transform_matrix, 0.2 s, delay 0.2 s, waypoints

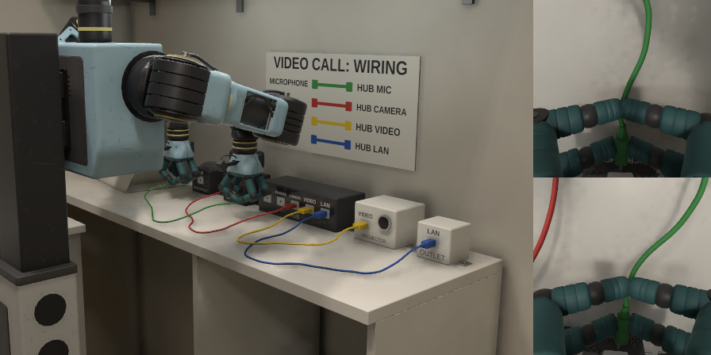R 471 79 890, -1 0 -100, -14 99 0, 0, tips 19 0 107, 19 11 105, -19 11 108, -19 -10 108. L 476 365 889, -1 0 -100, -3 100 0, 0, tips 19 5 108, 19 -6 108, -19 -11 107, -19 10 107. Base. Camera -564 -1172 1297, 65 73 -20, 75 -66 0
right matrix: -0.991 -0.136 -0.010 0.471 -0.136 0.991 0.002 0.079 0.010 0.003 -1.000 0.890; gripper: 0.000; thumb: 0.019 0.000 0.107; index: 0.019 0.011 0.105; middle: -0.019 0.011 0.108; ring: -0.019 -0.010 0.108
left matrix: -1.000 -0.029 -0.007 0.476 -0.029 1.000 0.002 0.365 0.007 0.002 -1.000 0.889; gripper: 0.000; thumb: 0.019 0.005 0.108; index: 0.019 -0.006 0.108; middle: -0.019 -0.011 0.107; ring: -0.019 0.010 0.107
base: 0.000 0.000 0.000

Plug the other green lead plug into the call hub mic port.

right matrix: -0.991 -0.134 -0.003 0.474 -0.134 0.991 0.003 0.078 0.002 0.004 -1.000 0.887; thumb: 0.019 0.010 0.097; index: 0.019 -0.004 0.092; middle: -0.019 -0.010 0.089; ring: -0.019 0.009 0.089
left matrix: -0.999 -0.038 0.006 0.478 -0.038 0.999 0.008 0.366 -0.006 0.007 -1.000 0.885; thumb: 0.019 -0.008 0.096; index: 0.019 0.012 0.089; middle: -0.019 0.008 0.090; ring: -0.019 -0.008 0.090
